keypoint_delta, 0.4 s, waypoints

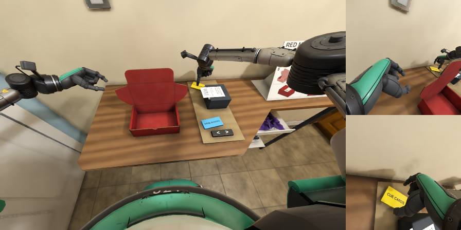R 168 436 581, 0 100 0, 42 0 91, 50, tips 15 2 124, 15 91 126, 6 43 74, -10 40 66, -21 39 59. L -302 330 402, 81 58 8, -3 17 -99, 18, tips 15 -23 125, 15 -70 126, 6 -44 75, -10 -40 66, -22 -39 59. Base. Head -6 49. Camera 1326, 1 81 58, 100 -1 0

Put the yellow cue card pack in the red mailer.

R500543500501501504497501496i500500500m500500500r500500500l500500501 L500500501500500504500501495t500500500i500499500m500500500r500500501l500500500 B500500500
